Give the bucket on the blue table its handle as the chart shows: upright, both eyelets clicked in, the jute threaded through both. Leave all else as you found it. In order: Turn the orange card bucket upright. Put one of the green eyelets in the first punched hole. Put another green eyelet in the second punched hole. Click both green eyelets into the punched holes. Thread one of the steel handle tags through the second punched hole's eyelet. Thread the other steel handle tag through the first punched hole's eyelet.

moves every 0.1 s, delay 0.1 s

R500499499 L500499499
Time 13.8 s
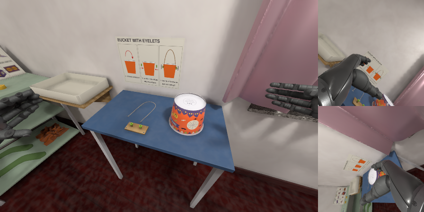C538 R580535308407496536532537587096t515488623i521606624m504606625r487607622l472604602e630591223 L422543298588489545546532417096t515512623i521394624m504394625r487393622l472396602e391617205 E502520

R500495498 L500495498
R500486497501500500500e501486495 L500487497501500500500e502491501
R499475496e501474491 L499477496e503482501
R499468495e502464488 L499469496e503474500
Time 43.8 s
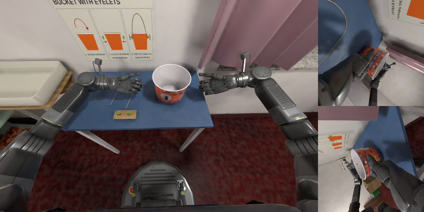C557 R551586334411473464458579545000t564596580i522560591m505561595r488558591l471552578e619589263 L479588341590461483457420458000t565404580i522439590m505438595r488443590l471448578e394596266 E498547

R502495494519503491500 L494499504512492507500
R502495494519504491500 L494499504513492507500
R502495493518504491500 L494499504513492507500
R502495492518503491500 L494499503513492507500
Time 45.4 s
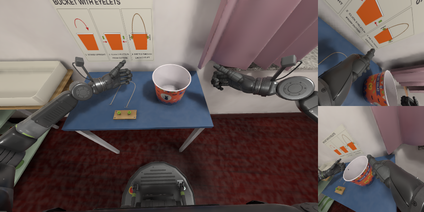C557 R554583325412546492496508600000t564596580i522560591m505561595r488558591l471552578e636569237 L471590350599503513513464408000t565404580i522439590m505438595r488443590l471448578e382589257 E498547

R499498496506501497500 L498500501505497502500
L499499500
hold
hold
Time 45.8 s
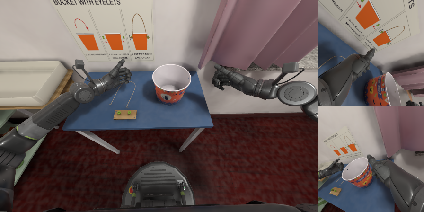C557 R554583324413550497497500600000t564596580i522560591m505561595r488558591l471552578e638562234 L470590350599504517517470406000t565404580i522439590m505438595r488443590l471448578e382589256 E498547

Lt502502502i500500504
Lt511522514i499495519m500504497r500502499
Lt506553533i497478532m501511491r501506494l501503498
Lt478580541i494460527m501516484r502515487l503509492
Lt443586529i495465513m501514483r503515482l505512488
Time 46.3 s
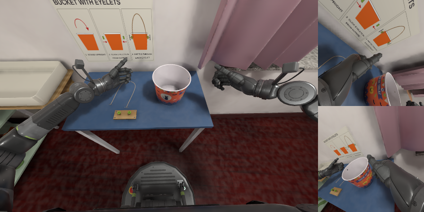C557 R554583324413550497497501600000t564596580i522560591m505561595r488558591l471552578e638562234 L470590350599504517517470406000t575438603i520425619m505445589r487447587l471450576e382589256 E498547

R500498499 Lm501508489r502510483l506509488
Lt471530499i499493498r500503491l506504490
Lt490511497m500501498r500501494
Lt495504498l503500497
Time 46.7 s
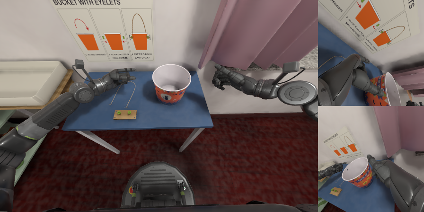C557 R554583324413550497497501600000t564596580i522560591m505561595r488558591l471552578e638562234 L470590350599504517517470406069t520510624i516396624m506456576r490459569l477461562e382589256 E498547

Lt495501499m500500499
Rt502498501i500500503
Rt511480513i499505519m500496497r500498499
Rt507449532i496522532m501491492r500492493l501497498
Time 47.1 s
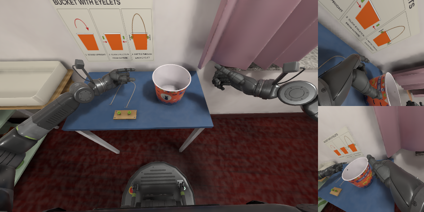C557 R555583324413550497497501600000t566594581i522560593m505561595r488558590l471552578e638562234 L470590350599504517517470406071t515512623i516395623m506457574r490460566l479461560e382589256 E498547

Rt480421541i495540527m501486486r501486487l503491492
Rt443415530i494536512m501487487r501487482l506488487
Rt450441513m501493490r502489486l507490486
Rt465469499i498508498m500498494r501497491l506497492
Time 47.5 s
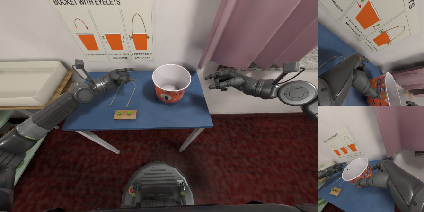C557 R555583324413550497497501600050t538508626i516601625m506546581r489543574l474542568e638562234 L470590350599504517517470406071t515512623i516395623m506457574r490460566l479461560e382589256 E498547

Rt487487497m500498495r501499494l503499495
Rr500500496l502500497
Ri500501500l501500499
Rl500499499
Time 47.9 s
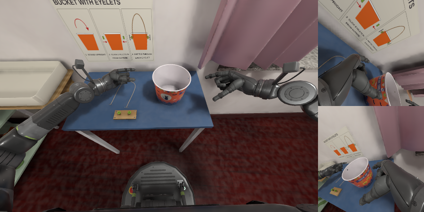C557 R555583324413550497497501600072t516488623i515606623m506544575r490541567l479539560e638562234 L470590350599504517517470406071t515512623i516395623m506457574r490460566l479461560e382589256 E498547

hold
hold
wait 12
R495498498502499498500t499504501i500496501 Lt500490502i499511502
R489496496504498495500t499509502i500491502 Lt500485502i499516500
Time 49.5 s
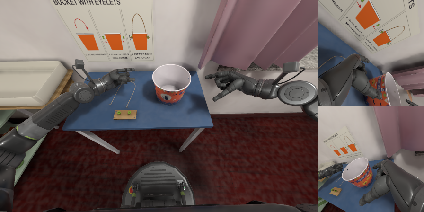C557 R554583324413550497497501600072t516487623i515606624m506543575r490540566l478539560e638562234 L470590350599504517517470406071t515512623i516395623m506457574r490460566l479461560e382589256 E498547

R480493492507496491500t500511501i500488501 Lt500484498i500517495
R474490490509494488500t500512500i500486497 Lt500488492i500514487
R469489488511493486500t500510496i500488492 Lt500489485i501512484
R467488488511492485500t500510491i500488485 Lt501490485i501510489
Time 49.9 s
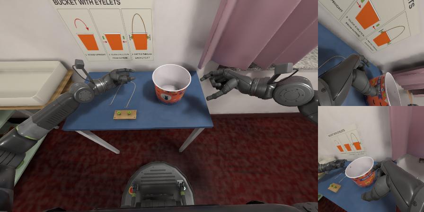C557 R547581322421561498490491599050t515501624i515589624m506543575r490540566l478539560e637565238 L470590350599504517517470406040t515492619i515418615m506457574r490460566l479461560e382589256 E498547

R466488487512492484500t501512483i501489486 Lt501489490i501510495
R465488488512492484500t500510486i501490491 Lt502488495i501506499
R465488487512493484500t501511491i502490497 Lt500496499i501505498m500500499r500500499l500500499
R466488487512493484500t501511497i501494499 Li500502500m500500499r499500500
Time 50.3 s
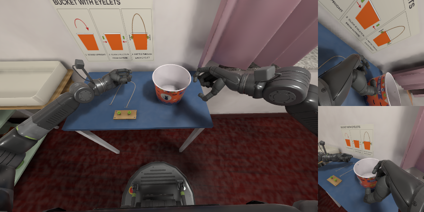C557 R534577317436576501477479595028t516516608i516574608m506543575r490540566l478539560e632574249 L470590350599504517517470406021t517478607i517429607m506457574r490460566l479461560e382589256 E498547

R466489487512492484500t500505499i500499499 Lt500499500i500502501m500500501r499500500
R465491487511492485500t500503499i501494498m500500498r500500499l501501499 Li500501501m500500501r500500501
R461496489509493485500t500497499i500498500m501500500r501500500l501500500 Lt501496499
R457501492508495486500t500501500 Lt500494498i501507498m500500498r500500499l500500499
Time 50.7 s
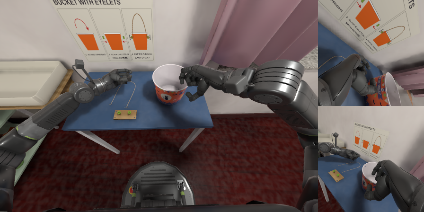C557 R521574313452588508462471588018t516523606i517568607m506543574r490540566l479539559e622579268 L470590350599504517517470406018t517477607i517431608m506457575r490460566l479461559e382589256 E498547

R451510497505496487500t500502500i500498500 Lt500499500i500501500m500500499r500499500l500500501
R448517500502498488500t501509498i502492497m500500497r500500497l500501498 Lt500498499i500503499r500500499l501500500
R445522502501500489500t501501500i500501500m499500500r499500500l500501500 Lt500501501i499497501m500500501r500500501l500500501
R444523502501500489500t500500501
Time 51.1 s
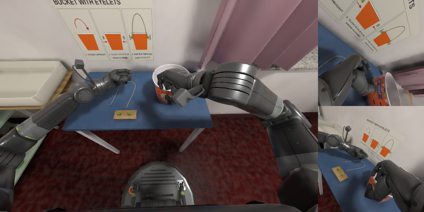C557 R503579312468594511453474585011t517527605i518563606m507543573r491540565l479539559e601581288 L471590350599504517517469406013t517474606i517434607m506457573r490460566l479461559e382589255 E498547

R444523503501500489500l500500501
R445523503500500490500t500499500e438496521 Li500499500
R446524502500500490500
R450525503501500491500
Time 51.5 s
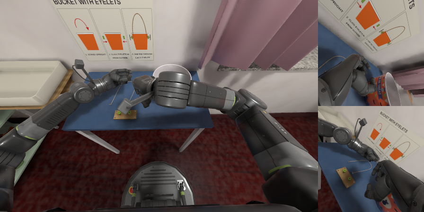C557 R481589313483598512450481585015t517526606i517568607m506543574r490540566l478540559e575581300 L471590350599504517517469406015t517474606i517432608m506457574r490460567l478461560e382589255 E498547

R462528502501500493500
R475531501501500495500
R489533500500500498500
R496531500
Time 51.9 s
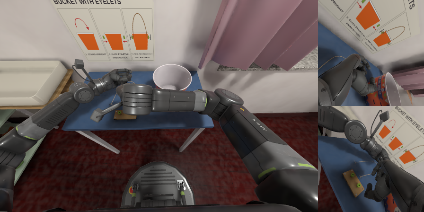C557 R467601314493599513448485584016t517525606i517568607m506543574r490540566l478540559e559582301 L471590350599504517517470406015t517474606i517432608m506457574r490460567l478461560e383589255 E498547

R501525500e506511494
R501517499e505506497
R501508499
hold
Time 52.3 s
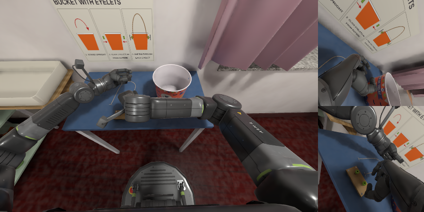C557 R467610314492599513448485584016t517525606i517568607m506543574r490540566l478540559e559586299 L471590350599504517517470406015t517474606i517432608m506457574r490460567l478461560e383589255 E498547

hold
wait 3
R502499500 L502499499
R503499500 L503499499
hold
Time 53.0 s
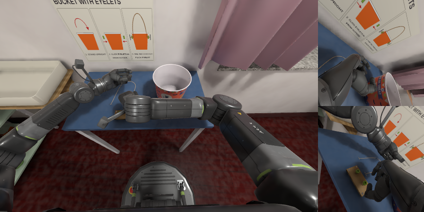C557 R467610314492599513448485584016t517525606i517568607m506543574r490540566l478540559e560587299 L471590350599504517517470406015t517474606i517432608m506457574r490460567l478461560e383589255 E498547

hold
hold
R500503499
R500507499
R501511499
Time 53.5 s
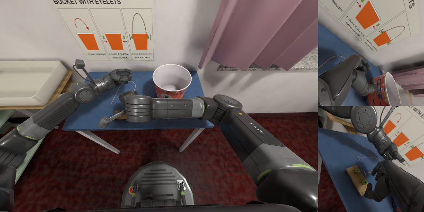C557 R467611314492599513448485584016t517525606i517568607m506543574r490540566l478540559e560587299 L471590350599504517517470406015t517474606i517432608m506457574r490460567l478461560e383590256 E498547

R501513499
R501513499
R501511499
R501507499
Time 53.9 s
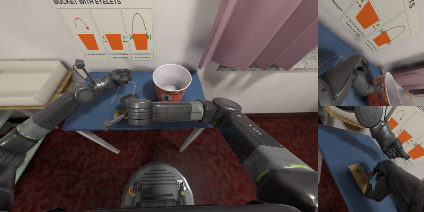C557 R467616314492599512448485584016t517525606i517568607m506543574r490540566l478540559e561590298 L471590350599504517517470406015t517474606i517432608m506457574r490460567l478461560e383590256 E498547

R501505499
hold
hold
hold
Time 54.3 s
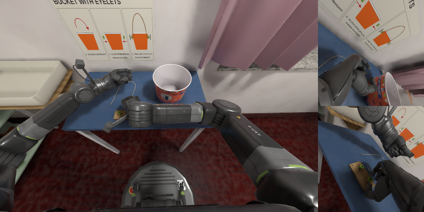C557 R467619314492599512448485584016t517525606i517568607m506543574r490540566l478540559e561591297 L471590350599504517517470406015t517474606i517432608m506457574r490460567l478461560e383590256 E498547

Rt500502500i500498500
Rt500505500i500495500
hold
Ri500495500
Ri500495500
Rt500501500
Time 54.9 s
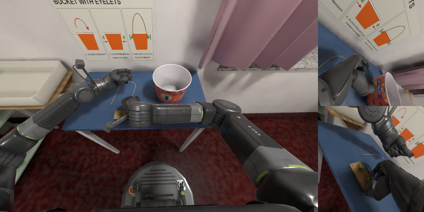C557 R467619314492599512448485584009t517530606i518564608m506543574r490540566l478540559e561591297 L471590350599504517517470406015t517474606i517432608m506457574r490460567l478461560e383590256 E498547

Rt500502500i500495500
Rt500503500i500495500
Rt501504500i501495500
Ri501495500
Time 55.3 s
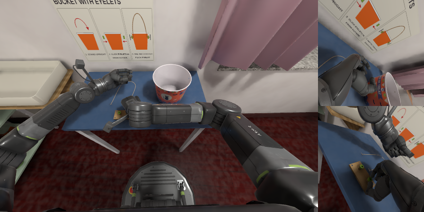C557 R467619314492599512448485584004t517532606i518559608m506543574r490540566l478540559e561591297 L471590350599504517517470406015t517474606i517432608m506457574r490460567l478461560e383590256 E498547

Rt501501499i501498498
Rt500504497i501495496m500500498r500500498l501500498
Rt500508495i501492494m501500497r500500497
Rt501506497i501493497l501500497
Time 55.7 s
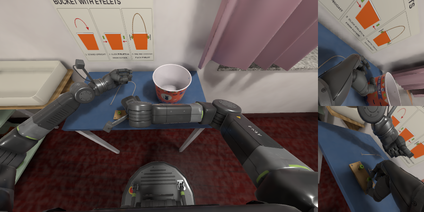C557 R467618314492599512448485584002t518533606i519557608m506543574r490540566l479539559e561591297 L471590350599504517517470406015t517474606i517432608m506457574r490460567l478461560e383590256 E498547

Rt501508496i502491496m500500497r500500497
Rm500500497r500500497l500500498
Rt501509495i501490495m500500497l500500498
Rm500500497r500500497l500500498
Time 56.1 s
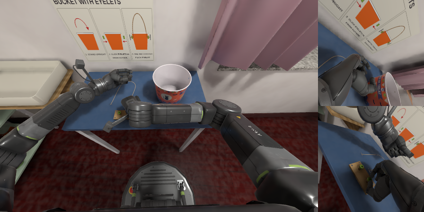C557 R467618314492599512448485584002t517533606i520557608m506543570r490540562l479540556e561591297 L471590350599504517517470406015t517474606i517432608m506457574r490460567l478461560e383590256 E498547

hold
Rm500500497r500501497l501501498
R500498499
R500496499m500500497r500501498l500501498
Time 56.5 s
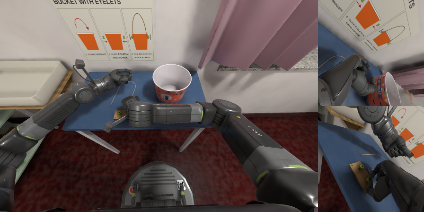C557 R467618314492599512448485584002t517534606i518557608m507543566r490540559l479540553e561591297 L471590350599504517517470406015t517474606i517432608m506457574r490460567l478461560e383590256 E498547

R500491500
R501483500
R501471501m500501499r500501499l500501499
R501460504e494478511
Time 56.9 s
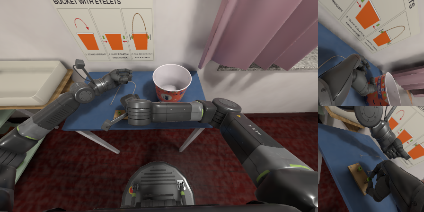C557 R467614314492599512448485584002t517533607i518557608m506543564r490541557l478541552e561590297 L471590350599504517517470406015t517474606i517432608m506457574r490460567l478461560e383590256 E498547

R506452507499501501500e498474512
R514449509498503503500m500501500r500502499e506475510
R526452511496505506500e517483506
R536456513495507509500e529488503
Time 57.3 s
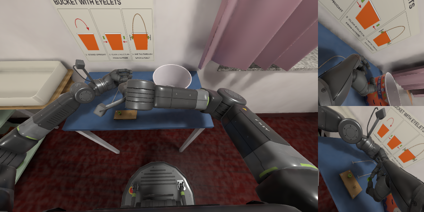C557 R470597318490599511451485586002t517533607i518557608m506545563r490543556l478542551e561581302 L471590350599504517517470406015t517474606i517432608m506457574r490460567l478461560e383590256 E498547

R544461515493508510500
R547462516493509511500
R548463516492510511500 L500498498500500501500
R547466514492509511500 L498498497501501501500
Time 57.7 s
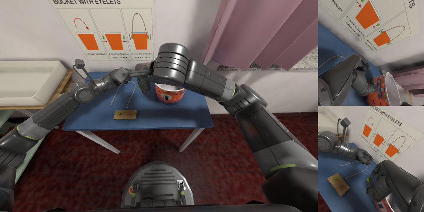C557 R486581323477597504463487592003t517534607i518557608m506545563r490543556l478542551e573577301 L471590350599504517517470406015t517474606i517432608m506457574r490460567l478461560e383590255 E498547

R544472513493508512500 L493497494504501503500
R540480512494508513500 L486497490507502506500
R536488510494508514500 L479496484510502510500
R533494508495507514500 L473494480513503512500
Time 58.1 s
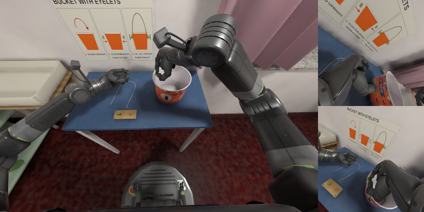C557 R502571329461592499476491597003t517534607i518557608m506545563r490543556l478542551e587577297 L467589347598509515517476404015t517474606i517432608m506457574r490460567l478461560e380587253 E498547

R530499507495506514500 L469493478515504513500
R529501507496506514500 L469494478516505513500
R529501507496506514500 L469494478516505514500
R529501507496506514500 L470494477516505514500
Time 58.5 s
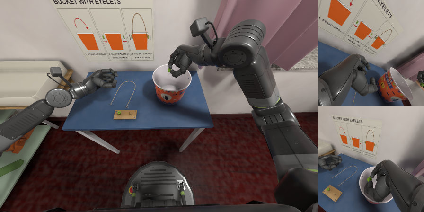C557 R513570332444582497486494599003t517534607i518557608m506545563r490543556l478542551e598584289 L455588339596523514514498401015t517474606i517432608m506457574r490460567l478461560e373579243 E498547

R529501507495506515500 L470493477516504514500
R529501507495506515500 L471495477516504514500
R529503507496505515500 L476497479515505515500
R529505508497504516500 L484500482513506515500
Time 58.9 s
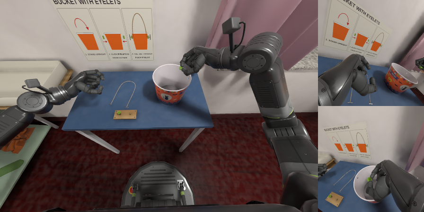C557 R524570335428569497494498600003t517534607i518557608m506545563r490543556l478542551e607590278 L442587331591539515507522403015t517474606i517432608m506457574r490460567l478461560e369578230 E498547

R530508509498502517500 L494503484510507517500
R530509509499501517500e513515467 L503505486508507518500
R530510508499500518500 L509507487507506519500
R530510508500500518500 L511508488506506519500
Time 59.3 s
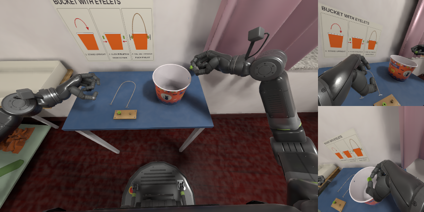C557 R535573339414551497497500600003t517534606i518557608m506545563r490543556l478542551e612596266 L440589325581557514492534406015t517474606i517432608m506457574r490460567l478461560e368575224 E498547

R530511509500500518500 L512509488506506519500
R529511509500501518500 L512509487506507519500
R525513508498501518500 L512510488506506519500
R519515507496502516500 L512511489504505520500
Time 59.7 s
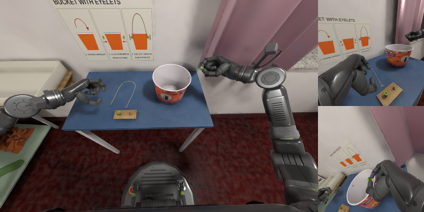C557 R546576343404529498498500600003t517534606i518557608m506545563r490543556l478542551e612603256 L444594320565575513475538411015t517474606i517432608m506457574r490460567l478461560e366566226 E498547

R510517506494504514500 L512514490503504520500
R500520504491505512500 L512516492501502521500
R493523502489506511500 L512518494500501521500
R490524501488506511500 L512518495500500521500
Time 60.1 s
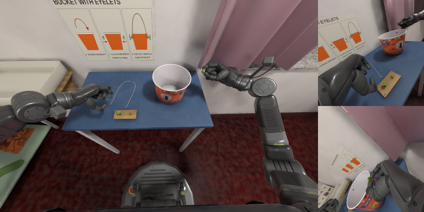C557 R548583345401510501502510600003t517534606i518557608m506545563r490543556l478542551e608610251 L448600317542590513461531413015t517474606i517432608m506457574r490460567l478461560e366567229 E498547

R489524501488507511500 L513519495500500521500
R489523502488506510500 L512518495500500520500
R490519501490505508500 L510514496500500517500
R493514501493504505500 L507510496500500513500
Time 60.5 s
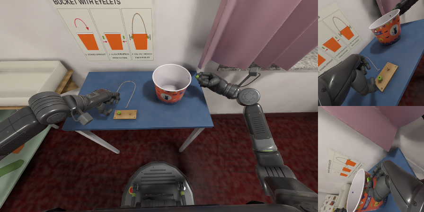C557 R544592346400497509508527596003t517534606i518557608m506545563r490543556l478542551e604615246 L451608315517598513454519413015t517474606i517432608m506457574r490460567l478461560e371580238 E498547

R496507500496503503500 L505506497500500508500
hold
R500500499
hold
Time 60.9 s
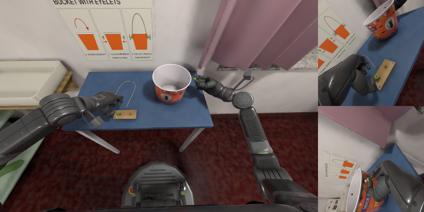C557 R543595347401493513510532594003t517534606i518557608m506545563r490543556l478542551e602617244 L453611314507599513453515413015t517474606i517432608m506457574r490460567l478461560e375585243 E498547

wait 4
L499499500
hold
hold
hold
L501502499
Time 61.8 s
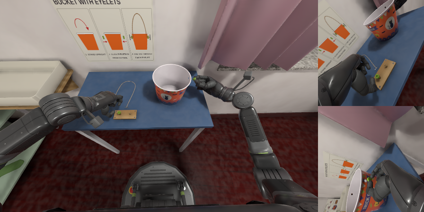C557 R543595347401494513510532594003t517534606i518557608m506545563r490543556l478542551e602617244 L452611314507599513453515413015t517474606i517432608m506457574r490460567l478461560e375585243 E498547

L501506499
L501511499
L501513499
L501513498
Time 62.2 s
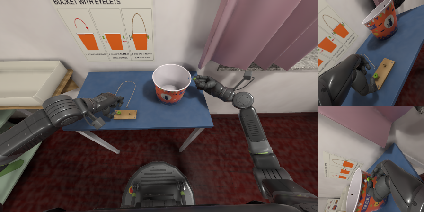C557 R543595347401494513510532594003t517534606i518557608m506545563r490543556l478542551e602617244 L453614314507599512453515413015t517474606i517432608m506457574r490460567l478461560e375586242 E498547

L500510499
L500507499
L500504500
L501502500
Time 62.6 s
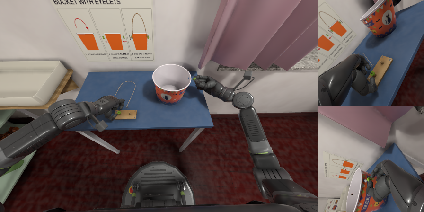C557 R543595347401494513510532594003t517534606i518557608m506545563r490543556l478542551e602617244 L453618314507599513453515413015t517474606i517432608m506457574r490460567l478461560e375587241 E498547

hold
L500499499
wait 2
Lt501495500i501505500
hold
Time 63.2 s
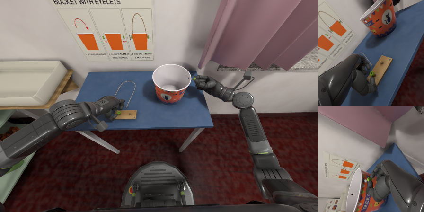C557 R543595347401494513510532594003t517534606i518557608m506545563r490543556l478542551e602617244 L453618314507599513453515413015t517474606i517432608m506457574r490460567l478461560e375587241 E498547

Li500505500
Lt500498500i500505500
Li500505500
Lt500498500i501505500
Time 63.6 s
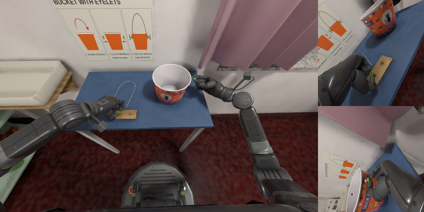C557 R543595347401494513510532594003t517534606i518557608m506545563r490543556l478542551e602617244 L453618314507599513453515413006t518469607i518438608m506457574r490460567l478461560e375587241 E498547

Lt500497500i501505500
Lt500496500i501505500
Lt500501499i500501499
L500500499t500497497i500503497m500500499r500500498l501500499
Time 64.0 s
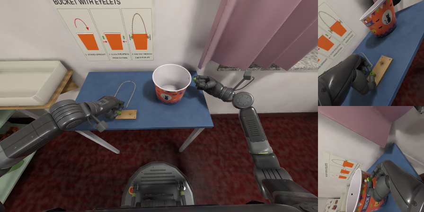C557 R543595347401494513510532594003t517534606i518557608m506545563r490543556l478542551e602617244 L453618314507599513453515413003t517467607i519443609m506457574r490460567l478461560e375587241 E498547

Lt501496497i501504497m500500497r500500497l501500497
Lt500497499i500503499
Lt501497499i501505499m500500497r500500497l500500497
Lt501496498i501506498m500500497r500500497
